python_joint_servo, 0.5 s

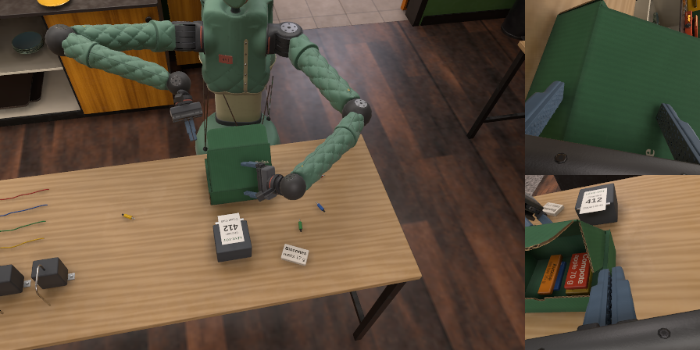R joints 125 53 -109 130 -126 56 74, 732 -132 183, 82 28 -50, 33 -94 0, 2. L joints 92 33 -82 71 -30 88 -16, 868 67 121, -47 -75 -47, -60 -12 79, 100. Torso joints 434. Base. Camera 1783 79 1423, -58 3 -81, 0 100 4
right.servo_j([2.177, 0.926, -1.898, 2.266, -2.192, 0.973, 1.299])
right.gripper.move(0.002)
left.servo_j([1.602, 0.570, -1.436, 1.242, -0.527, 1.537, -0.282])
left.gripper.move(0.100)
torso.move(0.434)
base.move(0.000, 0.000, 0.000)

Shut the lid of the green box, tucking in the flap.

right.servo_j([2.299, 0.722, -1.845, 2.082, -1.618, 1.082, 1.040])
right.gripper.move(0.000)
left.servo_j([1.611, 0.583, -1.440, 1.274, -0.566, 1.508, -0.305])
torso.move(0.433)
base.move(0.000, 0.000, -0.001)
